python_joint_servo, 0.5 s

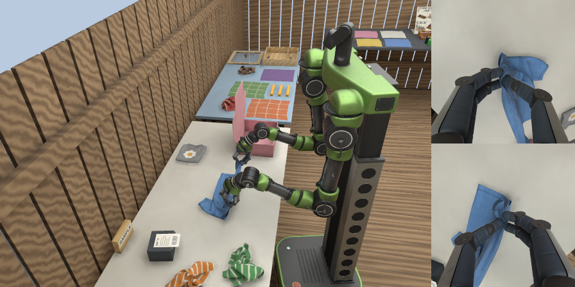R joints 1 -19 133 8 -62 163, 443 -222 122, 23 -6 -97, -95 -24 -21, 0, tips 0 -7 142, 12 8 144, -12 8 144. L joints -12 -3 118 16 -64 156, 523 96 120, 23 -6 -97, 80 -56 22, 0, tips 0 6 141, 12 -8 144, -12 -7 144. Torso joints 646. Base. Camera 502 1297 1299, 4 -82 -56, -100 0 -7
right.servo_j([0.018, -0.327, 2.315, 0.136, -1.083, 2.845])
right.gripper.move(0.000)
right.move_thumb(0.000, -0.007, 0.142)
right.move_index(0.012, 0.008, 0.144)
right.move_middle(-0.012, 0.008, 0.144)
left.servo_j([-0.211, -0.057, 2.066, 0.281, -1.125, 2.724])
left.gripper.move(0.000)
left.move_thumb(0.000, 0.006, 0.141)
left.move_index(0.012, -0.008, 0.144)
left.move_middle(-0.012, -0.007, 0.144)
torso.move(0.646)
base.move(0.000, 0.000, 0.000)

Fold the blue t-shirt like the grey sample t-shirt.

right.servo_j([-0.018, -0.493, 2.295, 0.159, -0.925, 2.814])
right.move_thumb(0.000, 0.010, 0.133)
right.move_index(0.012, -0.006, 0.138)
right.move_middle(-0.012, -0.007, 0.137)
left.servo_j([-0.203, -0.215, 2.087, 0.306, -1.018, 2.678])
left.move_thumb(0.000, -0.008, 0.134)
left.move_index(0.012, 0.005, 0.138)
left.move_middle(-0.012, 0.005, 0.139)
